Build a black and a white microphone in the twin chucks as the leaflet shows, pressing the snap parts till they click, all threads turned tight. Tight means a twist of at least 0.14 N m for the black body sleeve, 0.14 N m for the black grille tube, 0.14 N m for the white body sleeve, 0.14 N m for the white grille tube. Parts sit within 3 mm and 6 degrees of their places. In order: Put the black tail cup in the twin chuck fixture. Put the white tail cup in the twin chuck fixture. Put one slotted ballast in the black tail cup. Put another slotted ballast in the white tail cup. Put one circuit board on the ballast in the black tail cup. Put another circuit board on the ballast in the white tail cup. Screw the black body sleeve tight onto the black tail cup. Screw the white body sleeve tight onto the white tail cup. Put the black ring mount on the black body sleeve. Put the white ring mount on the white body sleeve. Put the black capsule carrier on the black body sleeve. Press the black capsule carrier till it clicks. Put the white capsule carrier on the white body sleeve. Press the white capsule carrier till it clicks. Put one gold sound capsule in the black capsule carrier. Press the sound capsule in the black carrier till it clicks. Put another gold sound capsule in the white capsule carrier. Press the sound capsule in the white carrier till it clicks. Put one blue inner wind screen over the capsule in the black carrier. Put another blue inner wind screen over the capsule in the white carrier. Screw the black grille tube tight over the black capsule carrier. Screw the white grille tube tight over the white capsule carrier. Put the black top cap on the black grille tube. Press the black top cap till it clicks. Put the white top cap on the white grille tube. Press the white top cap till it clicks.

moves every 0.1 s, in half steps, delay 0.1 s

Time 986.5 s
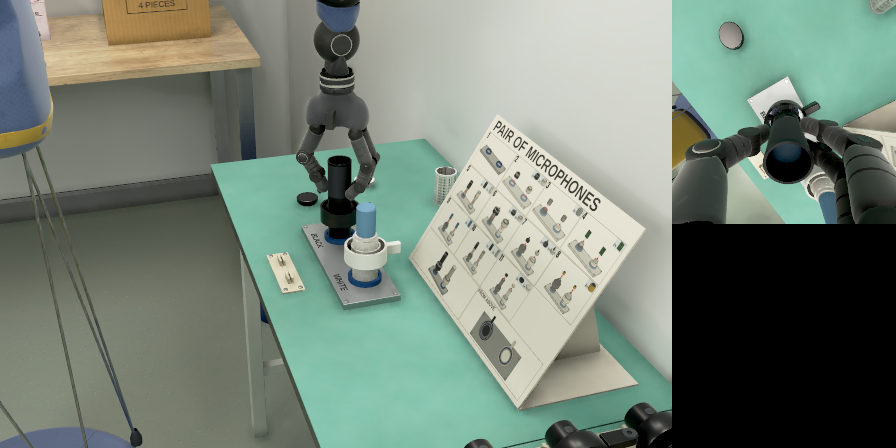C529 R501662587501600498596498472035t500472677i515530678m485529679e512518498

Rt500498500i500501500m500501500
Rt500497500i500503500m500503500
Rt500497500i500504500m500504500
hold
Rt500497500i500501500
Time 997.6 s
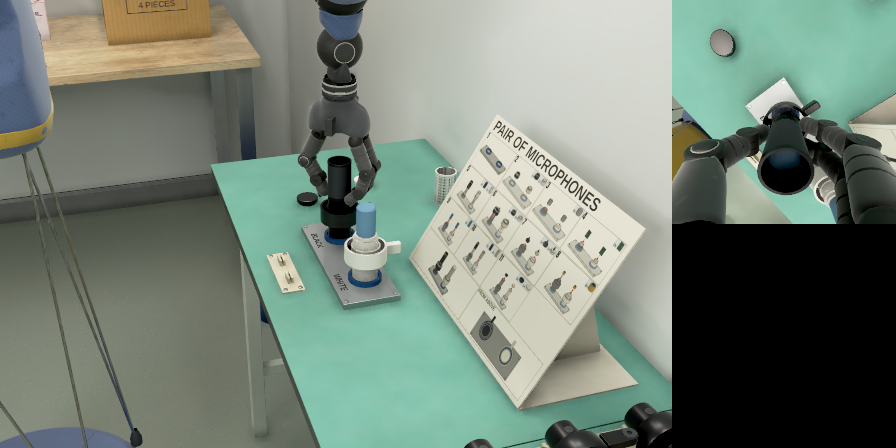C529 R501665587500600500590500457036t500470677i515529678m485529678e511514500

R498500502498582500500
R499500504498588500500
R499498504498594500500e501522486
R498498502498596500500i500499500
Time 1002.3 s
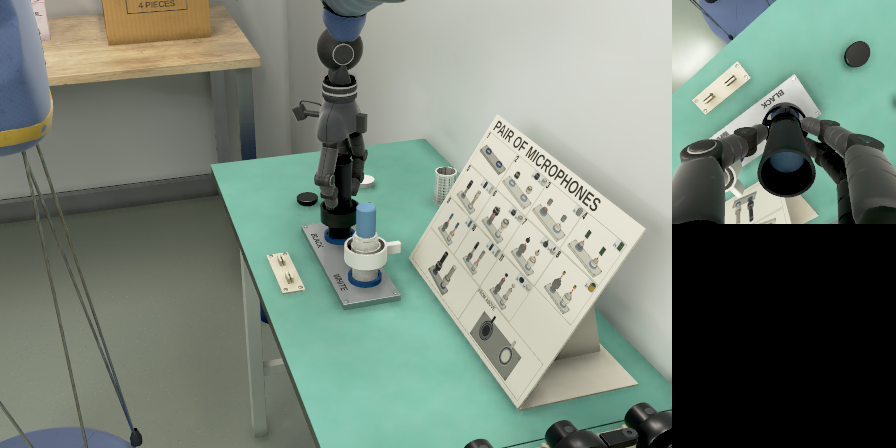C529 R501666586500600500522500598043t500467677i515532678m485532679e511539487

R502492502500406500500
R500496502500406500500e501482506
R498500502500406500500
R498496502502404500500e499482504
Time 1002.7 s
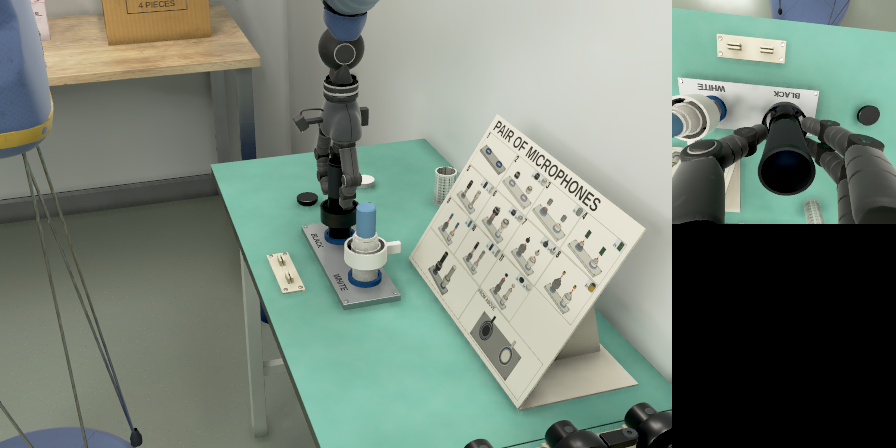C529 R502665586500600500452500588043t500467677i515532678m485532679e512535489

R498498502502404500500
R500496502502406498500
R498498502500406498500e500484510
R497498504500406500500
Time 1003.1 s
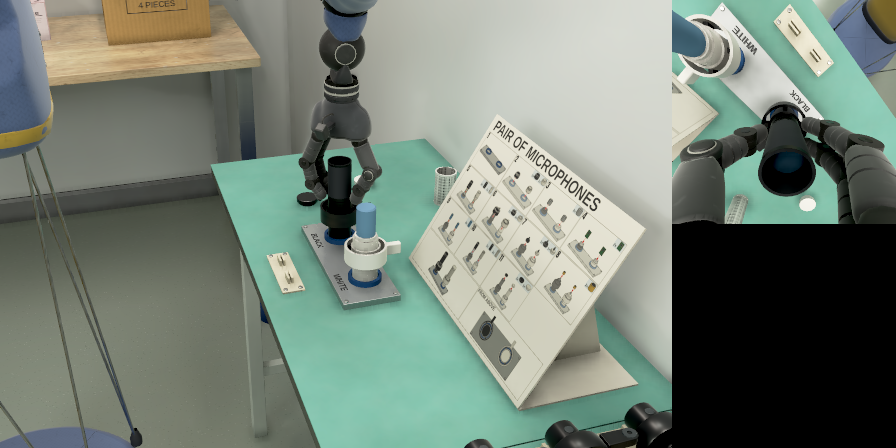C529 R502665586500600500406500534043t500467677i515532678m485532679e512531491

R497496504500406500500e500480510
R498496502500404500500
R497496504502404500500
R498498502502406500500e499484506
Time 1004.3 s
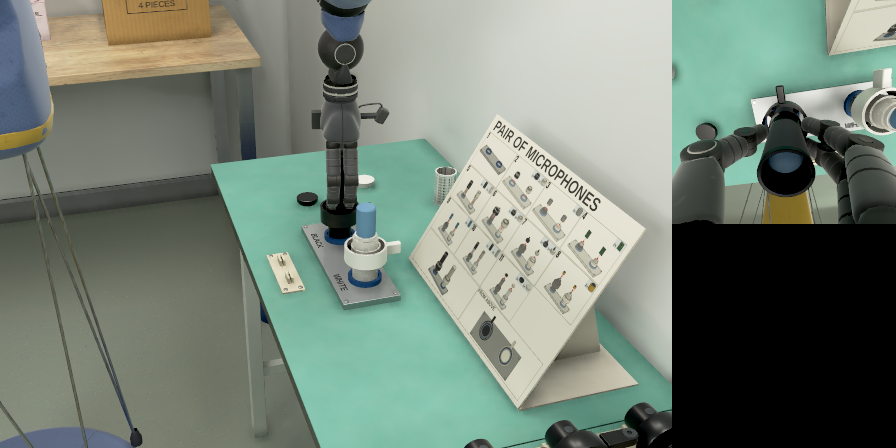C529 R502665587500600500526500403043t500467677i515532678m485532679e511517499

R496498501502406500500e497480508
R496496499502404500500
R496496499500404500500
R498498500500420500500
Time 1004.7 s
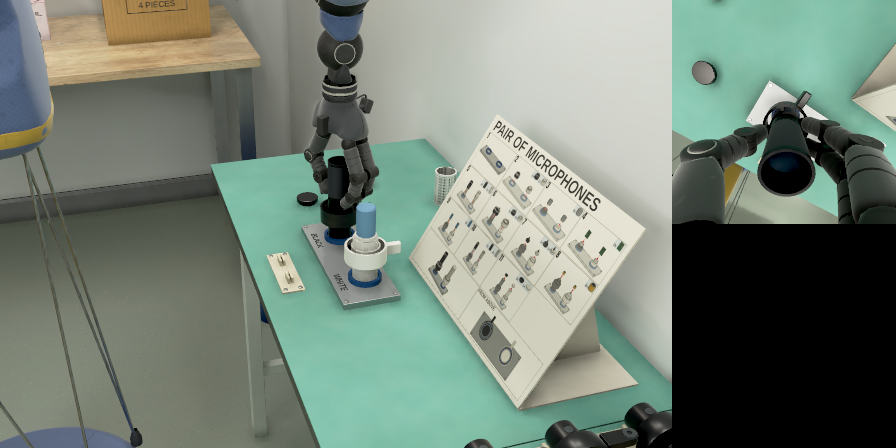C529 R501665587500600500578500437043t500467677i515532678m485532679e511513501

R498498502502456500500
Re500496502
hold
hold
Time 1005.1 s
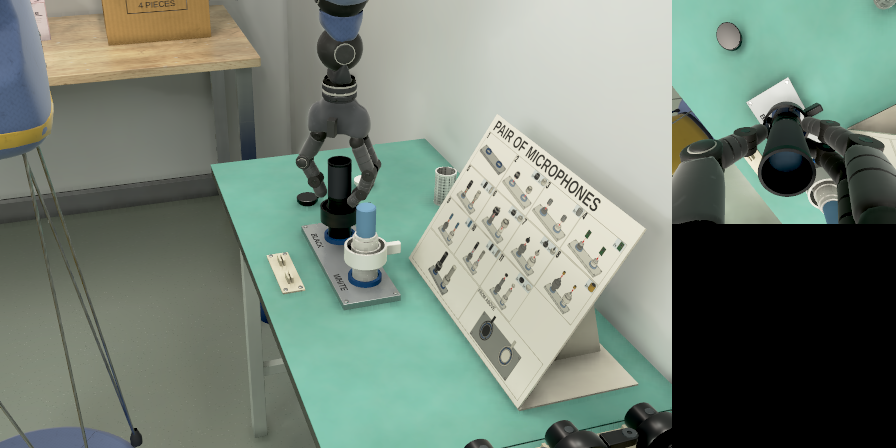C529 R501665587499600500596501471043t500467677i515532678m485532679e511510503

R498498502t500505500i500495500m500494500
Re502518488
Rt500505500i500495500m500494500e503526484
Rt500501500i500499500m500498500
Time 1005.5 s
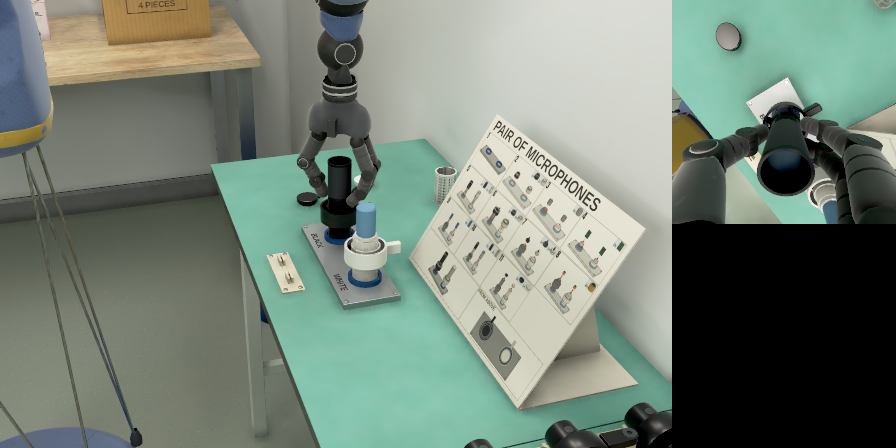C529 R501665587499600500595501470036t500470677i515529678m485529679e511513501

Rt500501499i500499499m500498499
hold
Rt500502499
hold
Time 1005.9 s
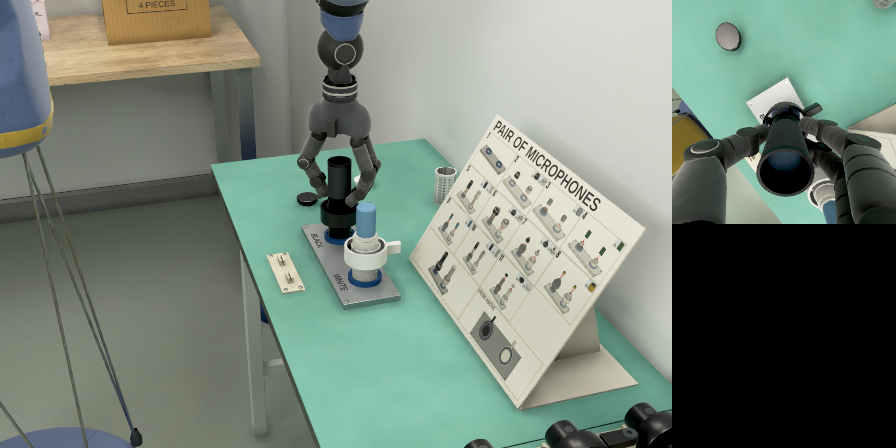C529 R501665587499600500595501470036t500470676i515529678m485529678e511513501

R498496502500512498500e502522488
R498496502498540498500e507560463
R498498500498566500500
R500500500500582500500
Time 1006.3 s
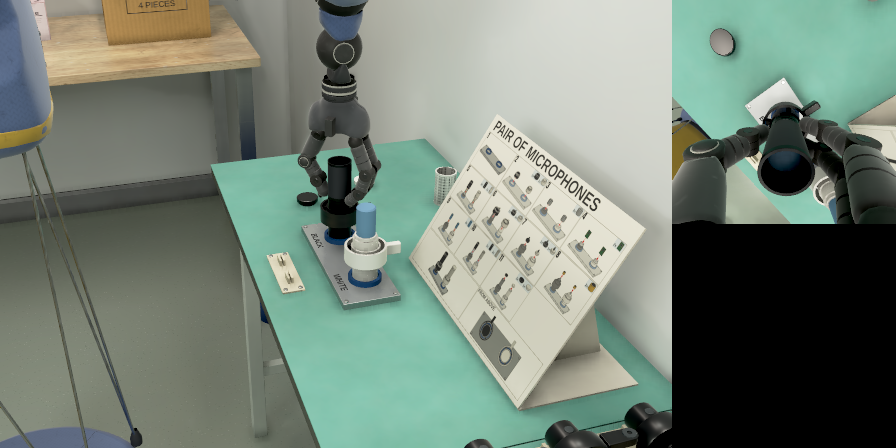C529 R501665587500600500587500451036t500470676i515529678m485529678e512521496

R499498504500590500500
R499498504498594500500i500499500
R500498502498596500500
R500498502498594500500
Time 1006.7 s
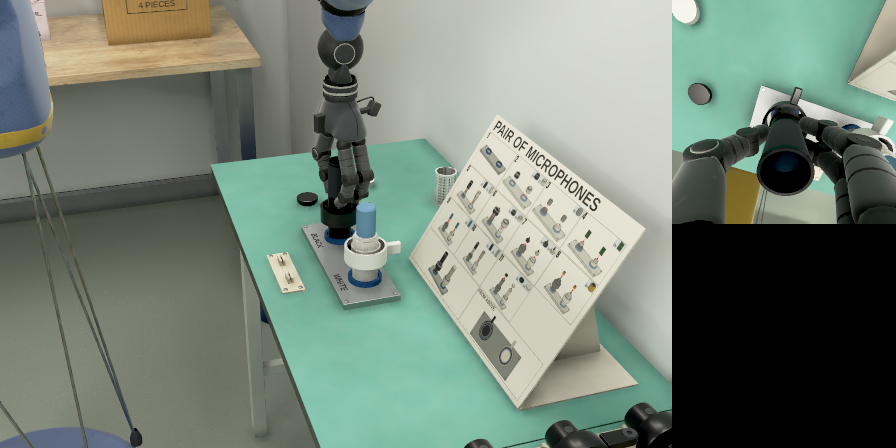C529 R502665587500600500537500407036t500470676i515529678m485529678e512527493

R500498502500594500500e500520490
R498498500500594500500
R498498500498594500500
R500498500498594500500
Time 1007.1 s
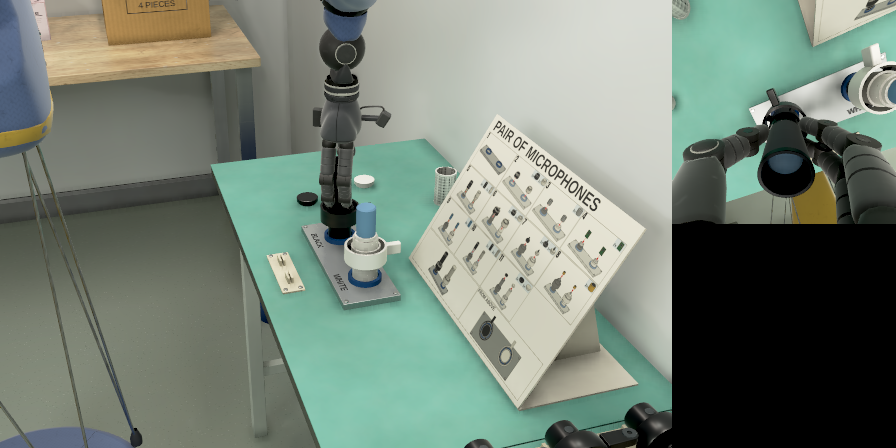C529 R502665587499600500466500406036t500470676i515529678m485529678e512531491

R500498500498594500500e499516492
R500498500498594498500
R498498500498592498500e499516494
R498498500500590500500e499502496
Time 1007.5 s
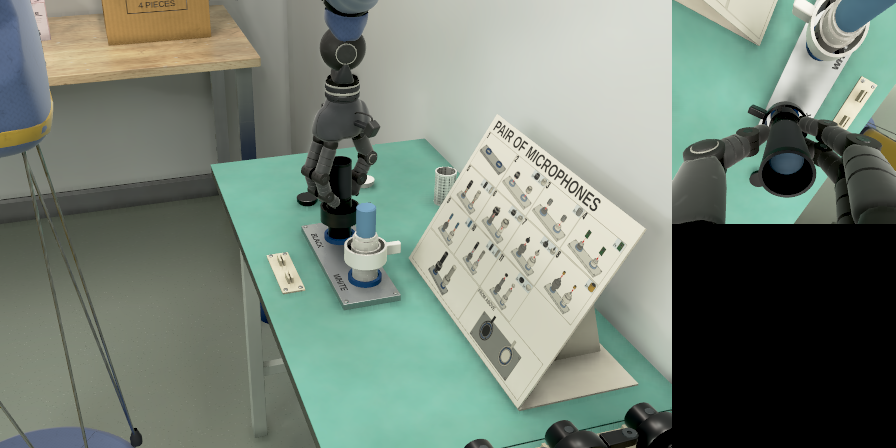C529 R502665587500600500413500451036t500470676i515529678m485529678e512535490

R498498500500588500500
R498498500500588500500
R496498499498592500500t500501500e498522489
R498498500498594500500
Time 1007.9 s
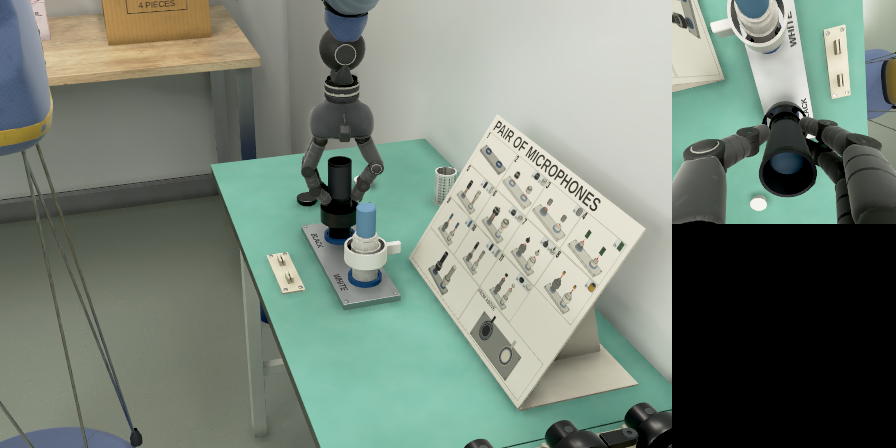C529 R502665586500600500401500517036t500471676i515529678m485529678e512537488

R496498499500594500500e497518491
R496496499500594500500
R496498501500594500500
R496500499498594500500i500498500
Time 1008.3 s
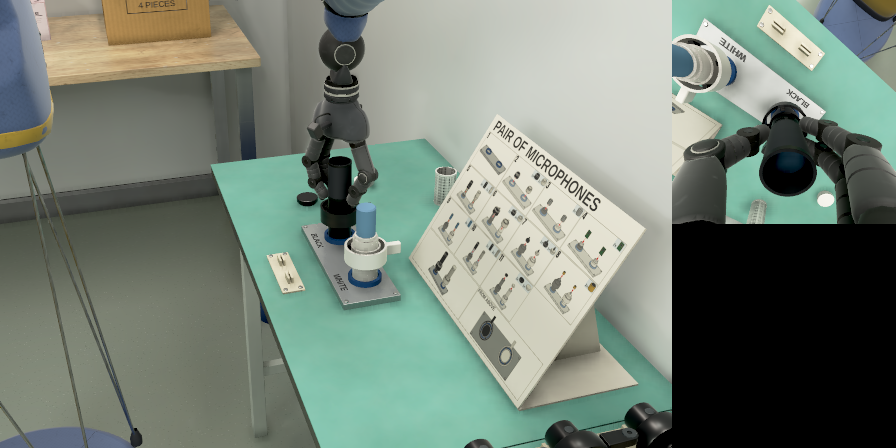C529 R502665586500600500437500578036t500471676i515529678m485529678e511541486

R496498499498592500500e499514494
R496498501500594500500
R496498501500596500500
R496498501498594500500
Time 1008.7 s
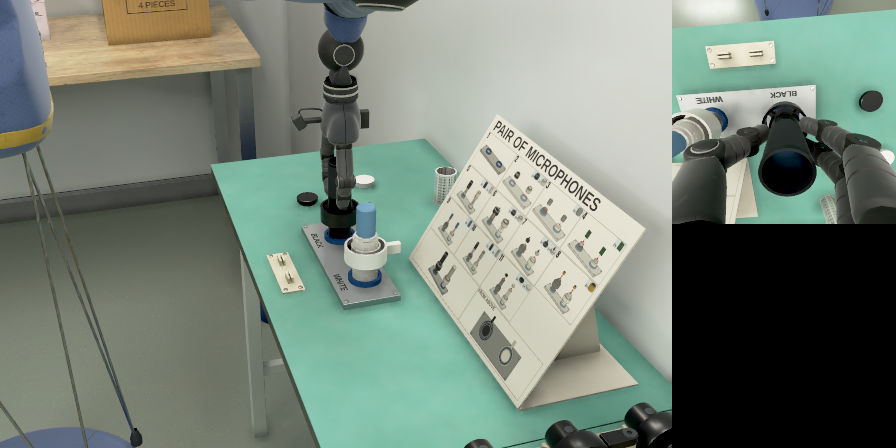C529 R502666586500600500503500600036t500470677i515529678m485529678e511545485

R496498501498590500500
R495498503500578500500
R496498501500562500500
R496498501500542500500
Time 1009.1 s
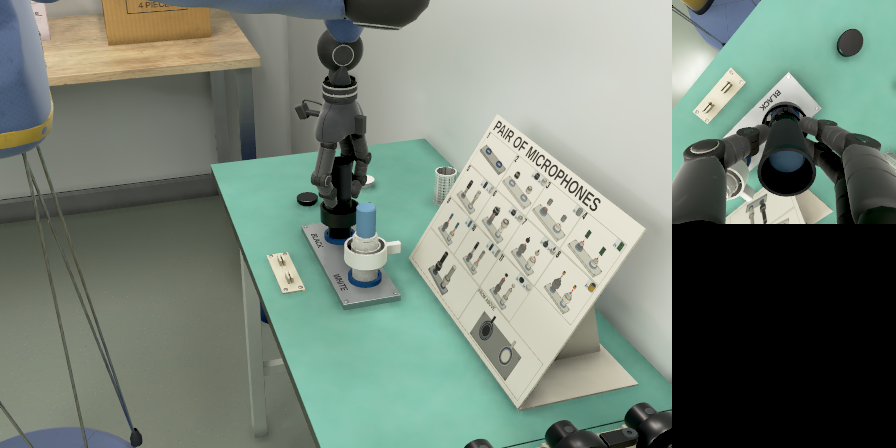C529 R501666586500600500561500579036t500470677i515529678m485529678e511549484

R498498502500526500500
R498498502500512500500e506448513
hold
hold
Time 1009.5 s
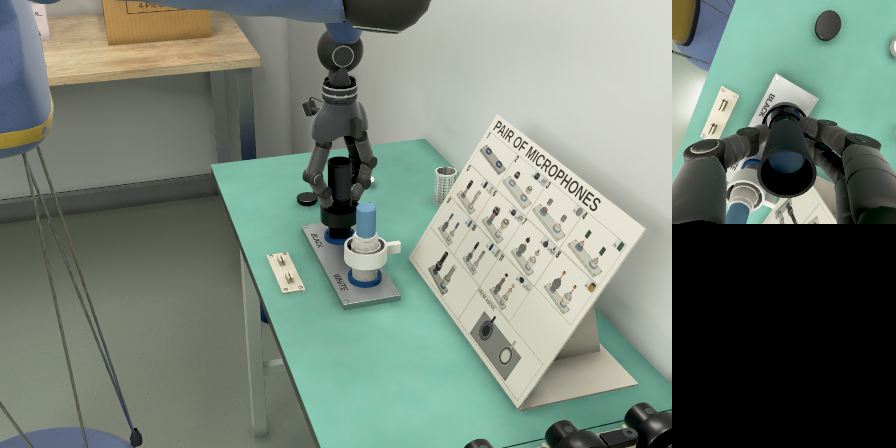C529 R501666586500600500574500567036t500470677i515529678m485528678e511542486

hold
Ri500499500m500499500
Rt500501500i500499500
Rt500499500i500501500m500501500
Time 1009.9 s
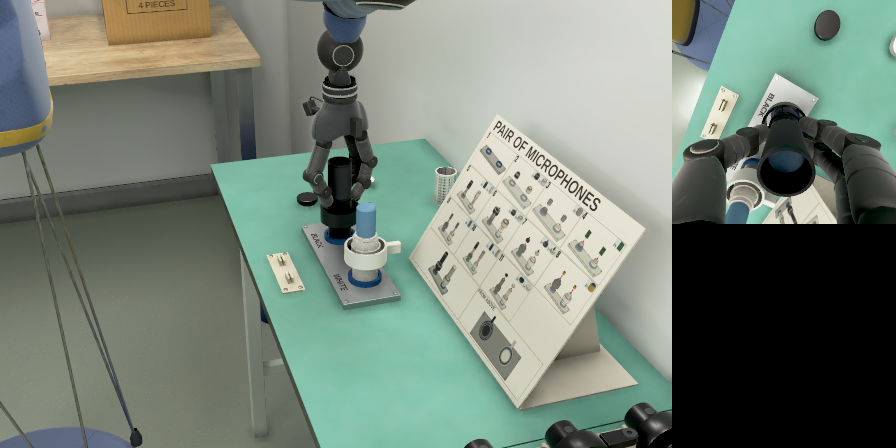C529 R501666586500600500574500567036t500470677i515529678m485528678e511542486

Rt500497500i500502500m500502500
Rt500496500i500503500m500503500
Ri500503500m500503500
Rt500499500
hold
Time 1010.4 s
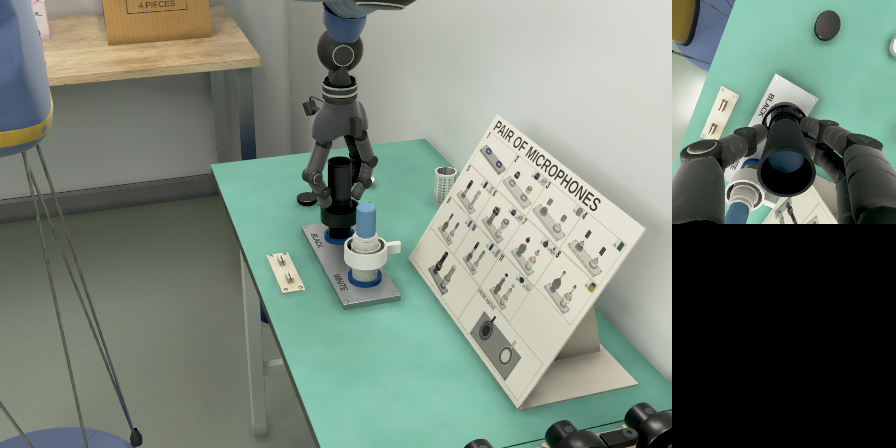C529 R501666586500600500574500567043t500466677i515532678m485531678e511542486

R498496502500490500500
R498496502500456500500
R498496500500422498500e500488500
R498496500500406498500
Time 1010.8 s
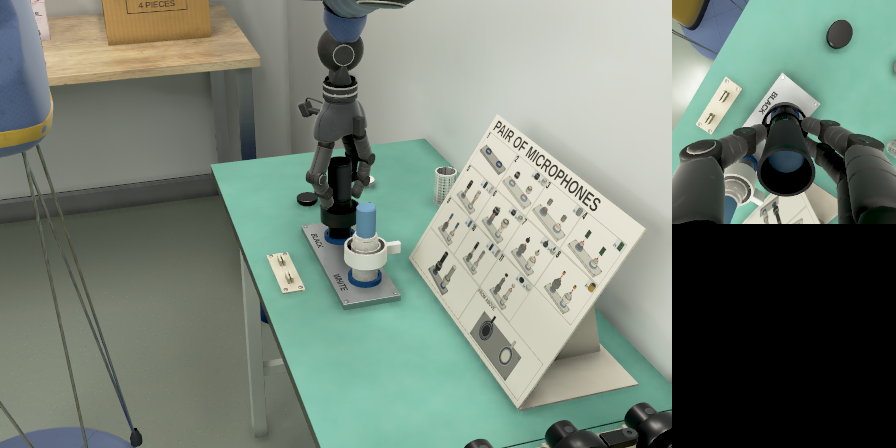C529 R501666586500600500549500587044t500466677i515532678m485532678e511541487

R498494500500404500500e500482502
R500494500500404500500
R500494502500404500500
R500494502500404500500e501484506
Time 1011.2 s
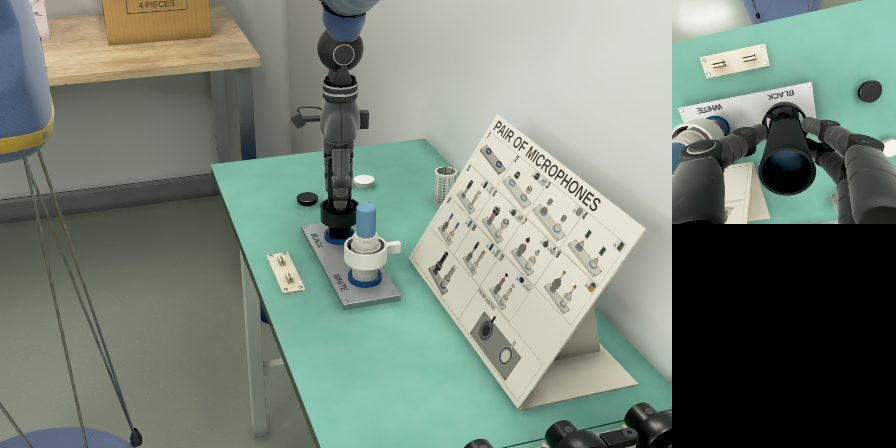C529 R502665586500600500478500597044t500466677i515532678m485532678e511537488

R498498502500404500500
R498498502500404500500e501482506
R498500502500404500500
R499496504502404500500e500484502
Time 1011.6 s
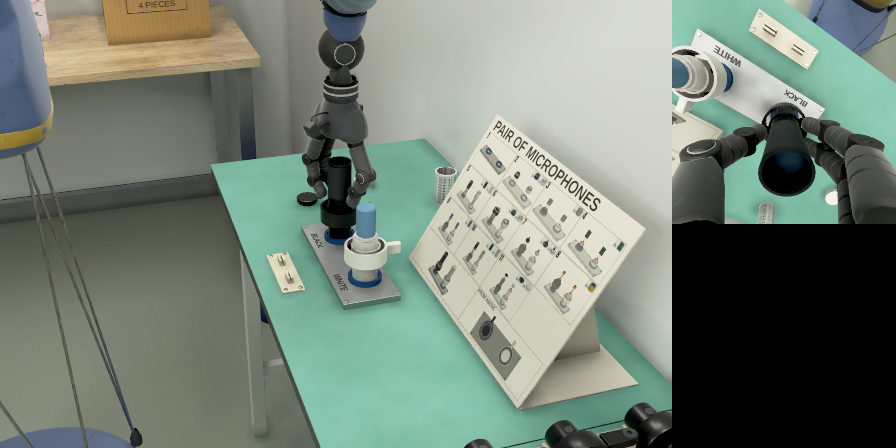C529 R502665586500600500419500558044t500466677i515532678m485532678e512533490

R500498502502404500500
R498496502502406498500e499480508
R498496502500404498500
R497496504500402500500
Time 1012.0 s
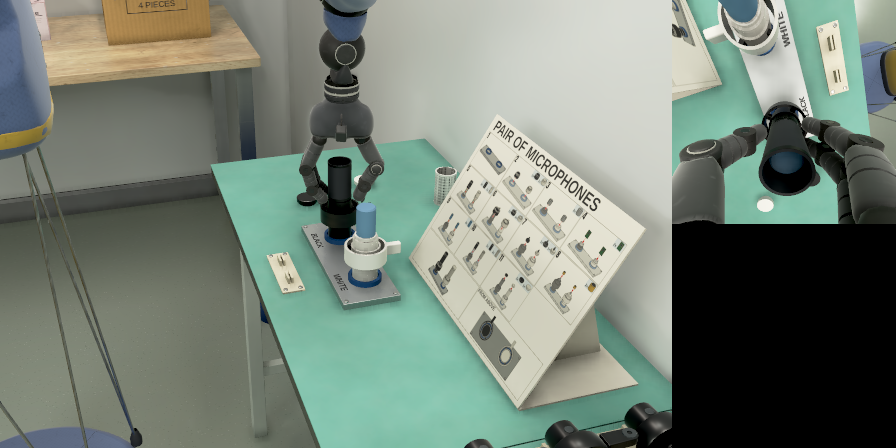C529 R502665587500600500400500498044t500466677i515532678m485532678e512529491

R497498504500404500500e500484510
R497496504502406500500
R495496503502404500500e499480508
R496498499500404500500
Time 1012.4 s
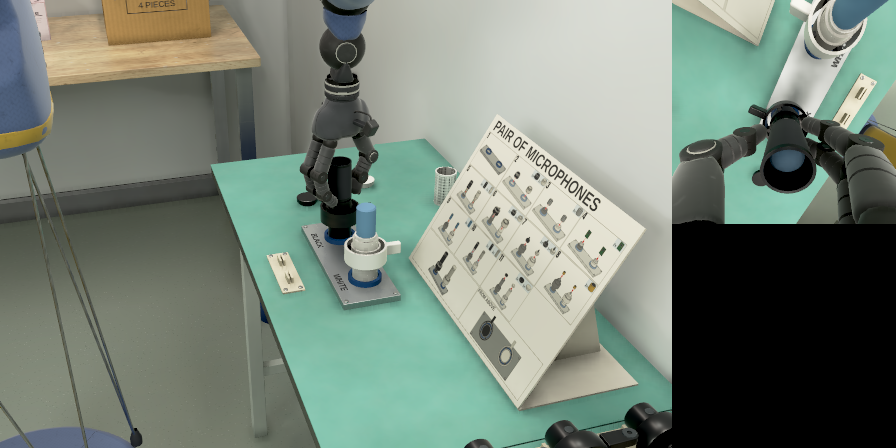C529 R502665587499600500434500425044t500466677i515532678m485532678e512524495

R498496502500404498500
R496498501502404498500e498482510
R494498501502404500500
R496496501500404500500
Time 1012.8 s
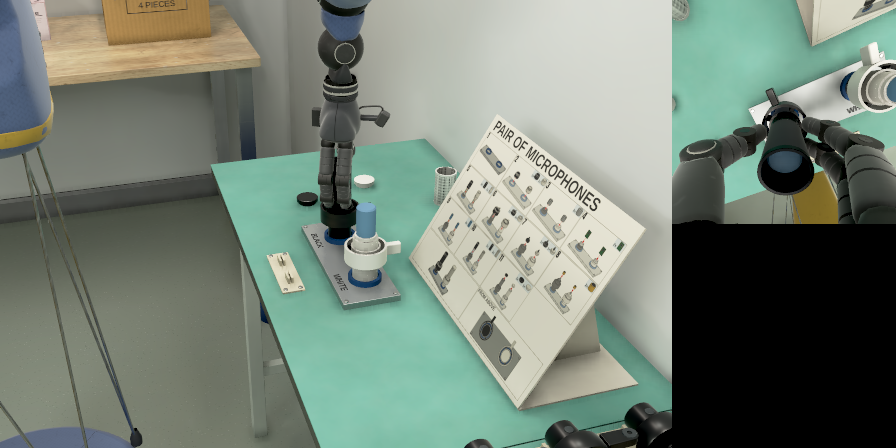C529 R502665587500600500501500400044t500466677i515532678m485532678e512519497

R496496501500404500500e498480512
R496498501500404500500
R496496501502404500500e496480509
R498496500502404500500
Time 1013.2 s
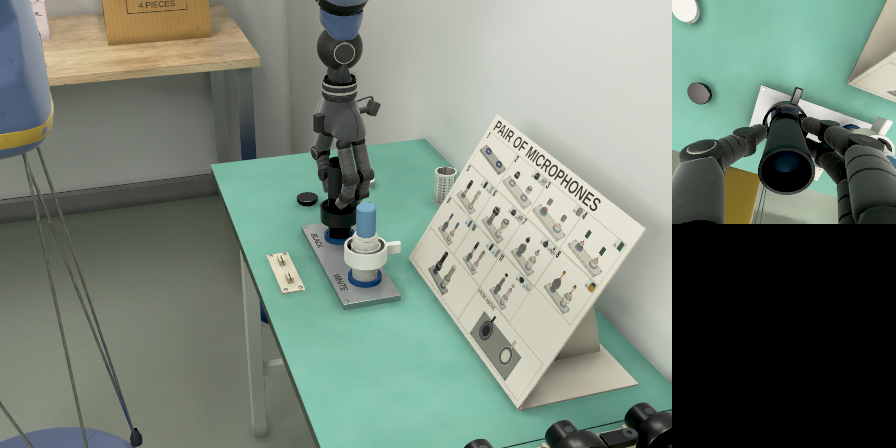C529 R501665587500600500568500427044t500466677i515532678m485532678e511514501

R498498500500406500500
R498498500500428500500e498482510
R498496502500464500500
hold
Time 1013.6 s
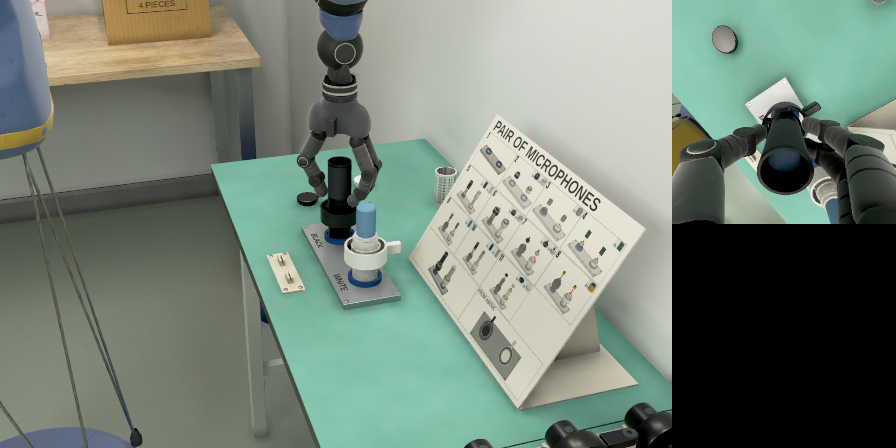C529 R501665587500600500595500470044t500466677i515532678m485532678e510510504

hold
hold
Rt500506500i500494500m500494500
R496498501e503518482
Rt500506500e504522480
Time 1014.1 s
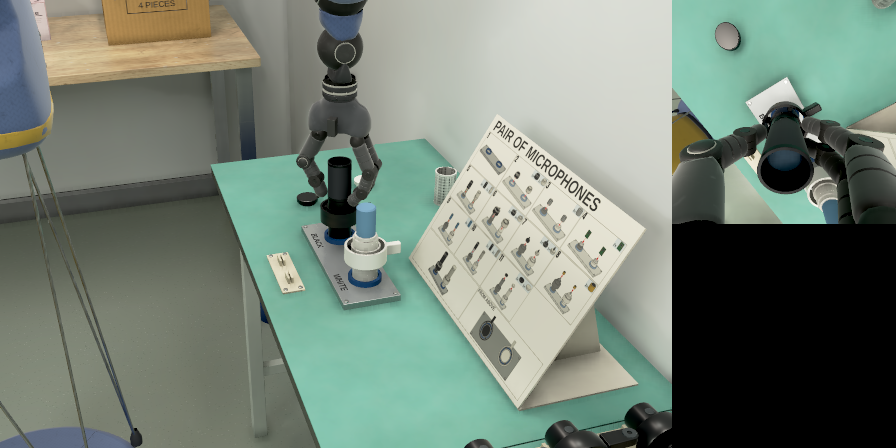C529 R501665587500600500595500470039t500469677i515530678m485530678e511511503

Rt500501500i500499500m500499500
Rt500502499i500498499m500498499
hold
hold
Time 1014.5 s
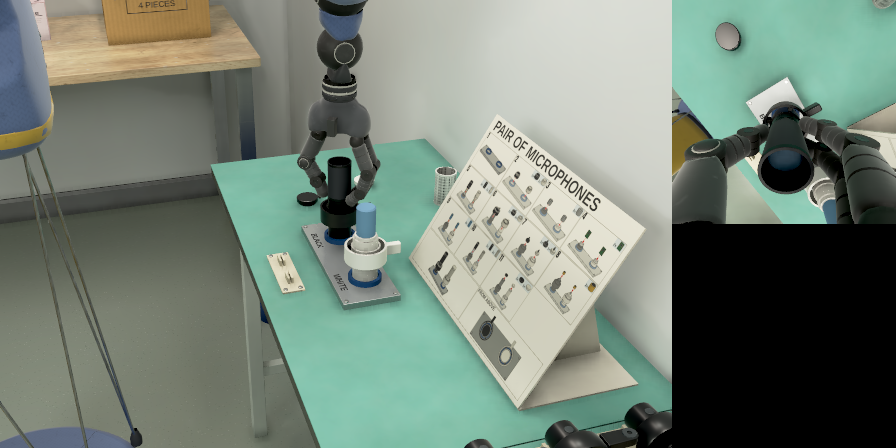C529 R501665587500600500595500470035t500471677i515528678m485529678e511512502

hold
R498498502500516500500e504528476
R498498502500546500500e507566459
R498498500500570500500
R500498502498584500500
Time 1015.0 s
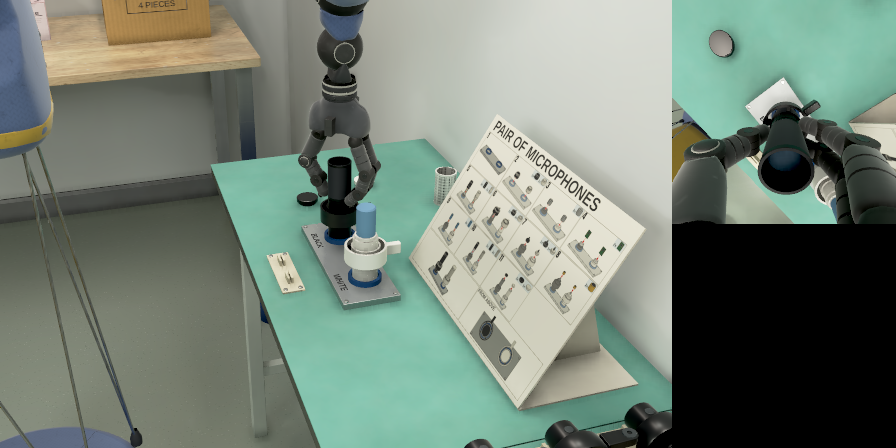C529 R501665587499600500586501449036t500471677i515528678m485529678e512521496

R499498504498592500500
R497498504498594500500
R500498502498594498500
R500498500498594498500
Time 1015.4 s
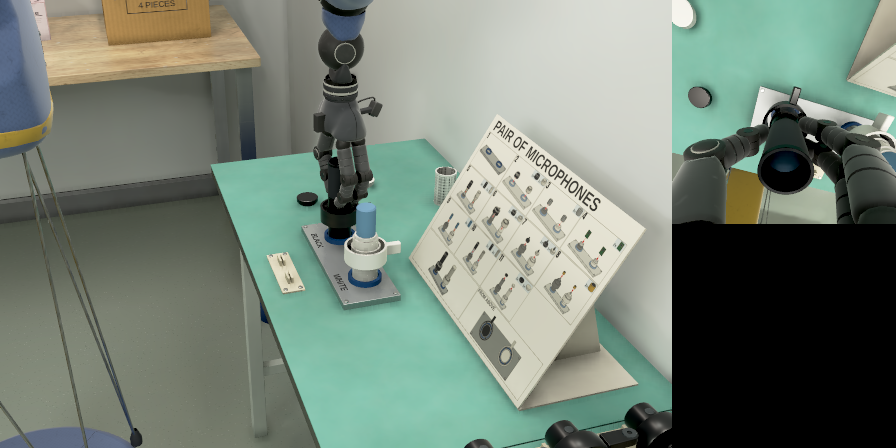C529 R501665587500600500533500406036t500470677i515528678m485529678e512527494

R500498502500594500500e499520484
R498498500500594500500
R498498500498594500500
R498498502498594500500e501520492
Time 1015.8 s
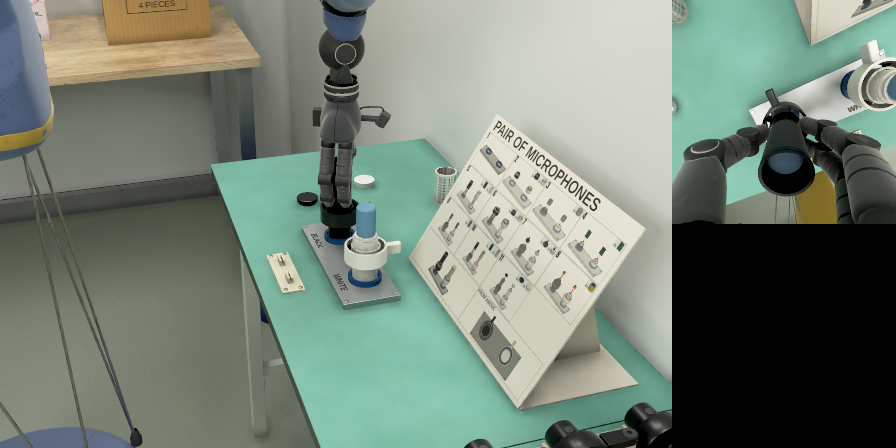C529 R502665587500600500463500407036t500470677i515528678m485529678e512531491

R498498500500594500500
R498498500500594500500
R498498500498592500500e499512492
R498498500498590500500e500496500
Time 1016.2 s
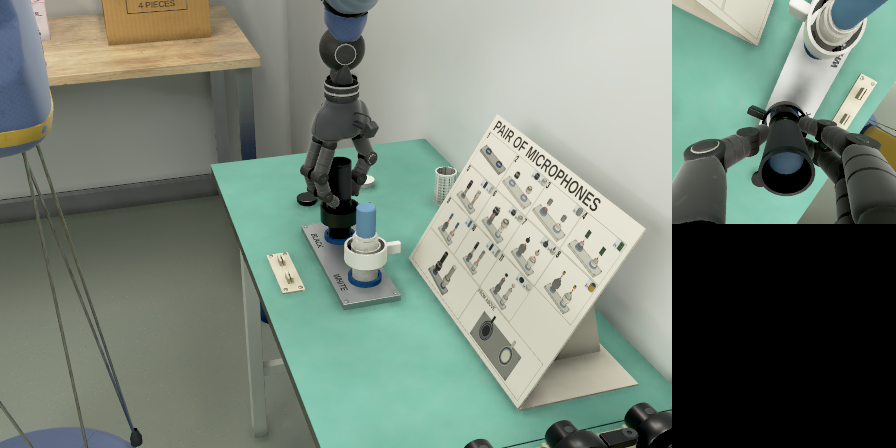C529 R502665587500600500411500454035t500470677i515528678m485529678e512535489

R498498502498588500500
R498496500498590500500
R498498500500592500500e498518489
R498498500500594500500
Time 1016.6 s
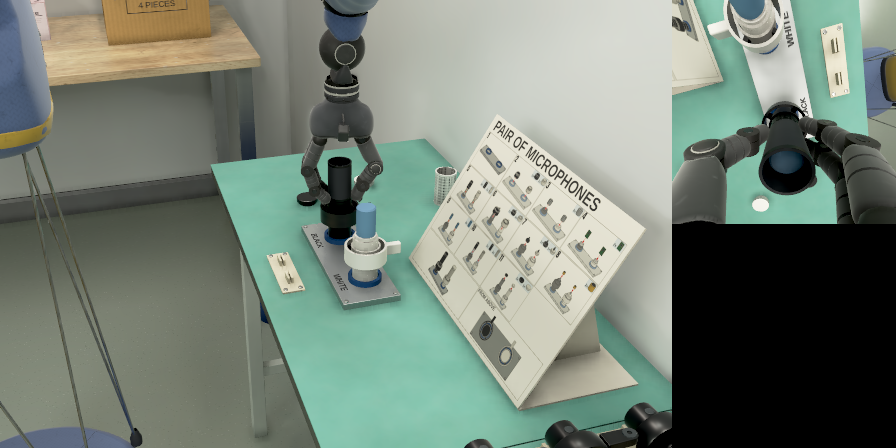C529 R502665587500600500402500520035t500470677i515528678m485529678e512536488

R496498499498594500500
R496498499498594500500e499516492
R496498501500594500500
R496498501500594500500
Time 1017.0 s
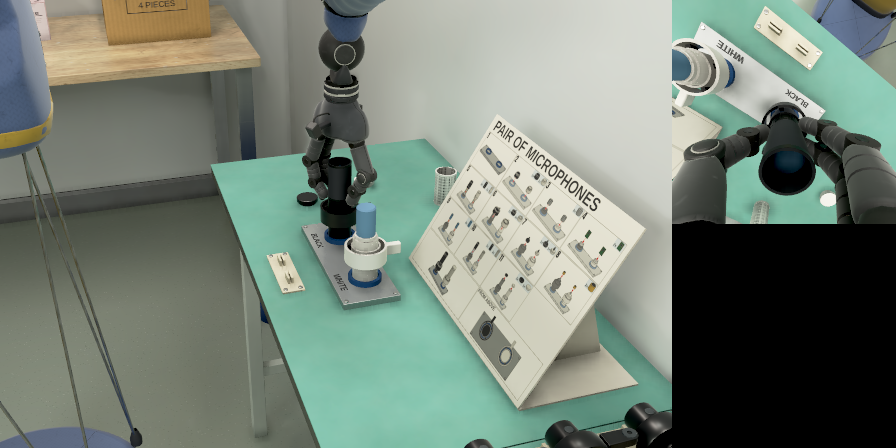C529 R502665586500600500439500580036t500470677i515528678m485529678e511540487

R496500499498594500500e500520490
R496498499498594500500
R496498501498594500500
R496496501500594500500e499514494
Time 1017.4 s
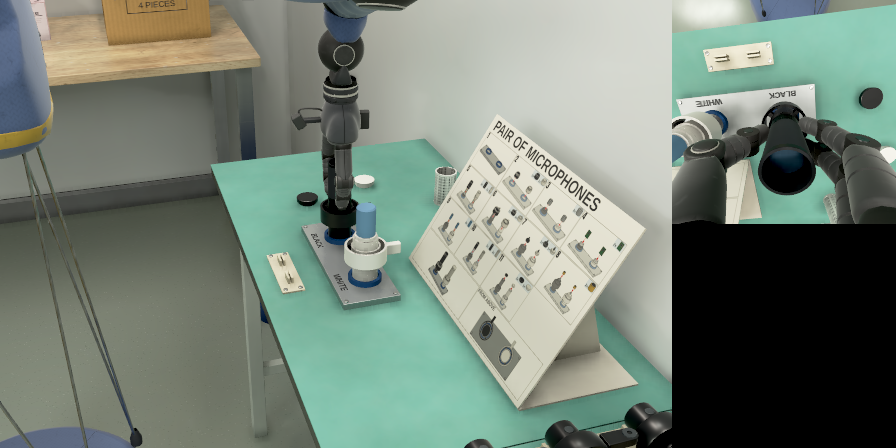C529 R501665586500600500507500600036t500470677i515528678m485529678e511544485

R496496501500588500500e500496498
R494498501500574500500e503480505
R495498503500556500500
R495498503500538500500
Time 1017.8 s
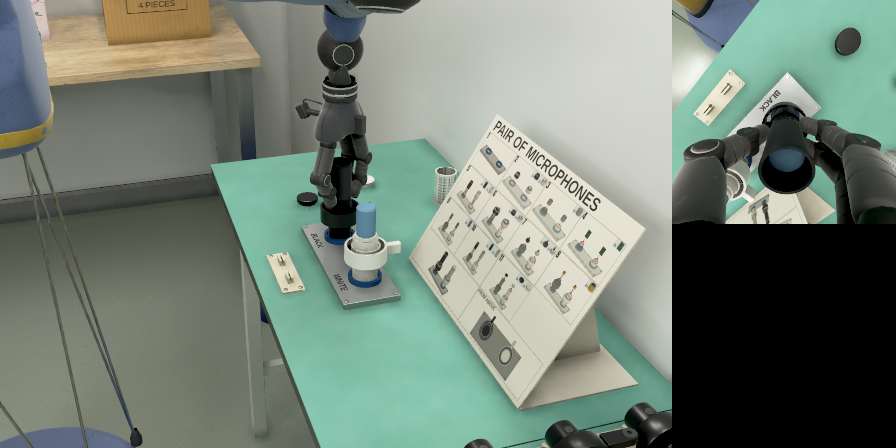C529 R501665586500600500562500578036t500470677i515528678m485529678e511542486

R496496501500524500500
hold
Re502494502
R498498502
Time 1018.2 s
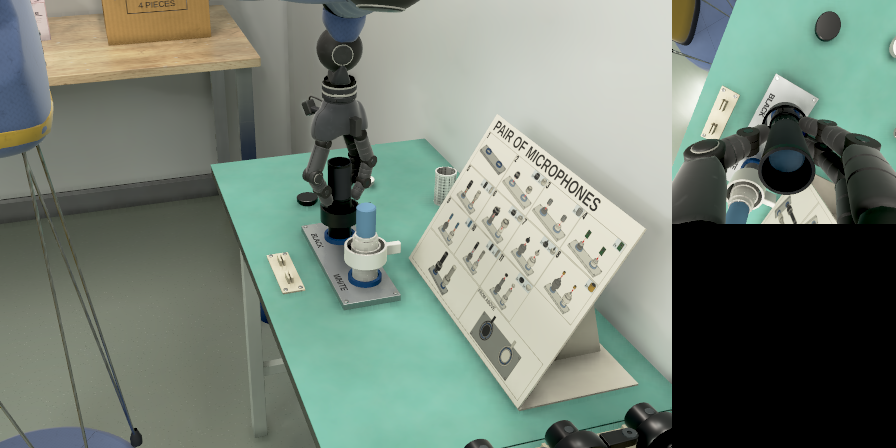C529 R501665586500600500573500568036t500470677i515528678m485529678e511542486

hold
Rt500501500i500499500m500499500
Rt500501500i500499500m500499500
Rt500499500i500501500m500501500
Rt500497500i500503500m500503500
Rt500497500
Ri500503500
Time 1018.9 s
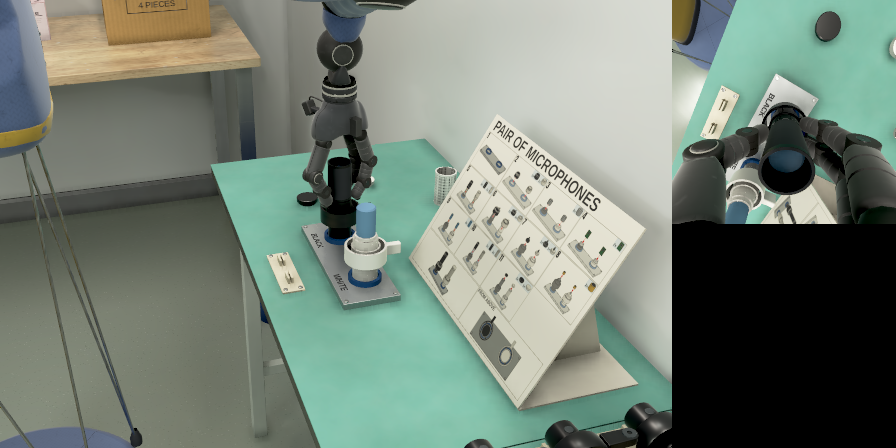C529 R501666587500600500573500568041t500467677i515531678m485531678e511542486

hold
Rt500499500
R498496500500486500500
R498496500500448500500
R498496500500418500500e499484504
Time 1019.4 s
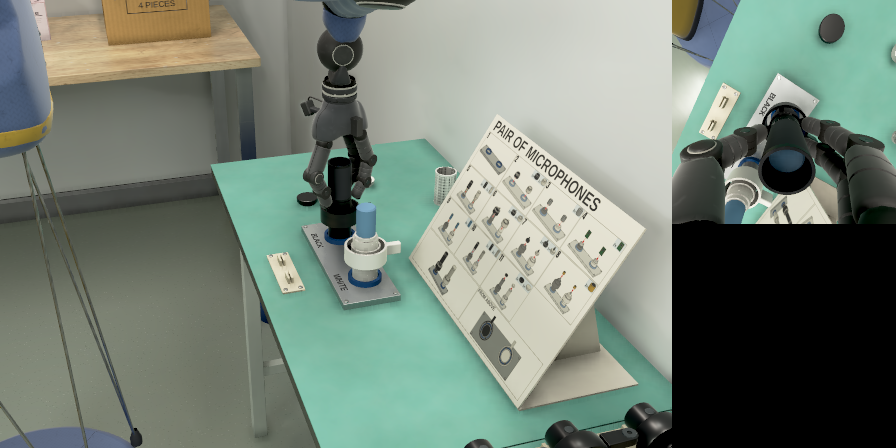C529 R501665586500600500560500580043t500466677i515532678m485532678e511542486

R500498502500406500500
R500496502500404498500e501484504
R500494502500406498500
R498498502500406500500e501486506
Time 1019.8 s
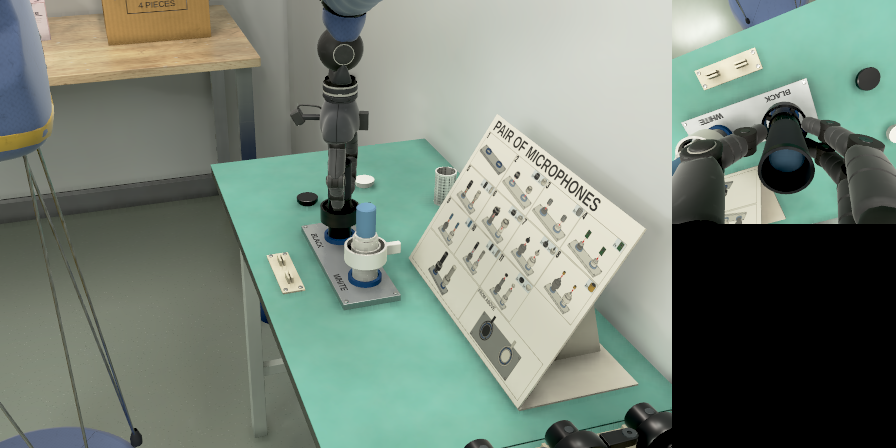C529 R502665587500600500493500600043t500466677i515532678m485532678e512537488

R498500500500404500500
R502494502502404500500e499478504
R498496502500404500500
R498496502500404500500
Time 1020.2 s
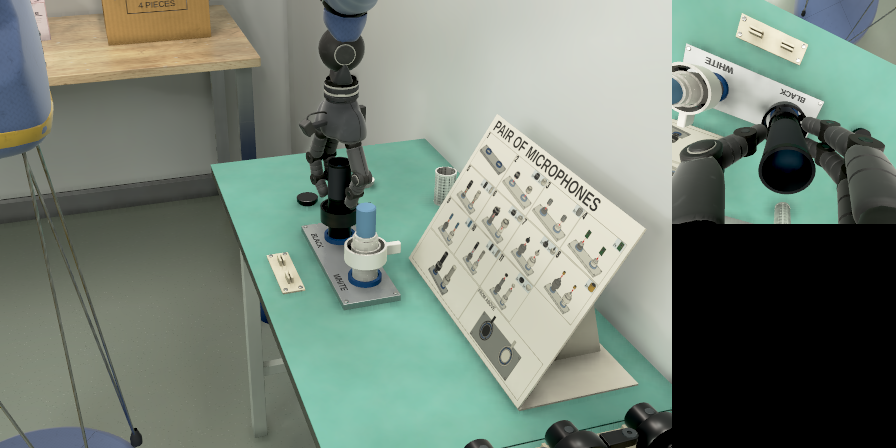C529 R502665586500600500428500570043t500466677i515532678m485532678e512533490

R498498502500404500500e500488502
R500498502502406500500
R497496504502406500500e499482504
R498496502500406498500
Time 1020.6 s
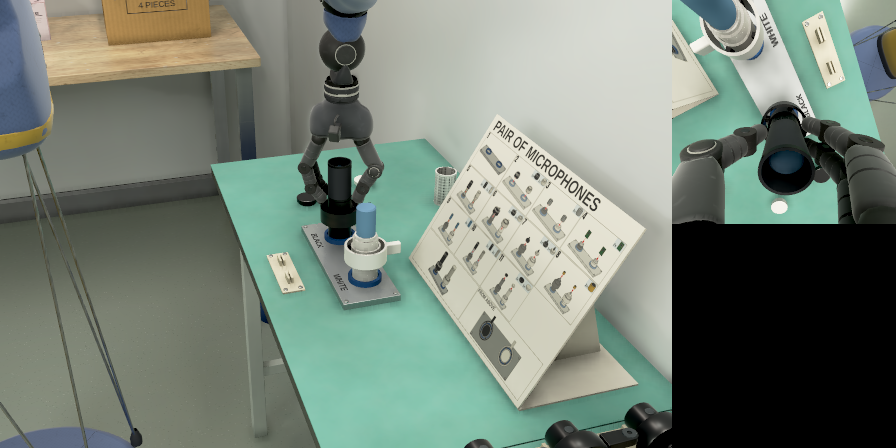C529 R502665587499600500400499504043t500466677i515532678m485532678e512529491

R497498504500404498500e501482508
R495498503500404500500
R497496504500406500500e500480510
R498498502502406500500
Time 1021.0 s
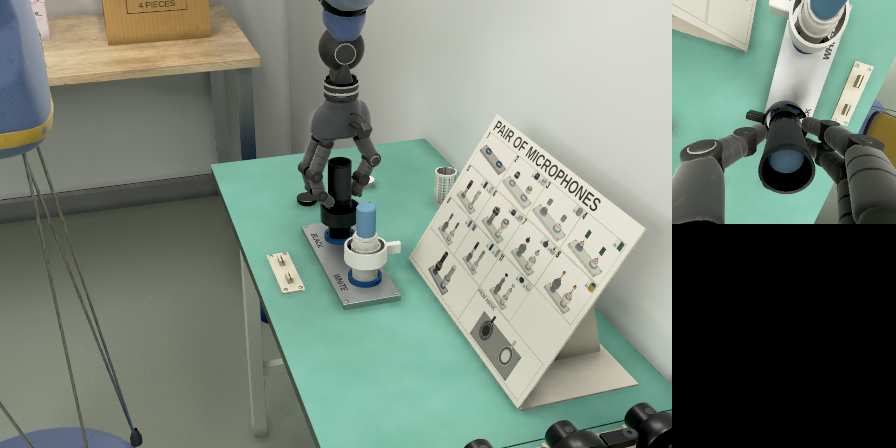C529 R502665587500600500423500437043t500466677i515532678m485532678e512525495

R496498501502406500500e498482510
R496496501500404500500
R498494502500404498500
R496498501502406500500e497482506
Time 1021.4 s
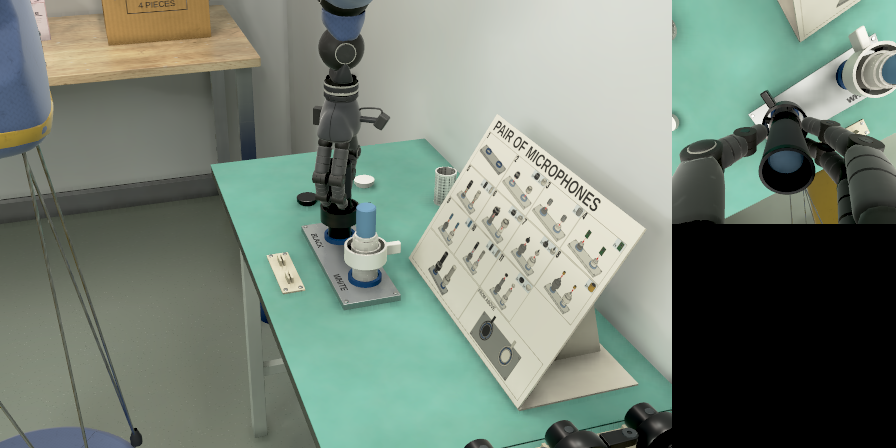C529 R502665587500600500484500401043t500466677i515532678m485532678e512520497

R496498501502406500500
R496496501500404500500
R496496501500404500500e499478516
R496498499500406500500
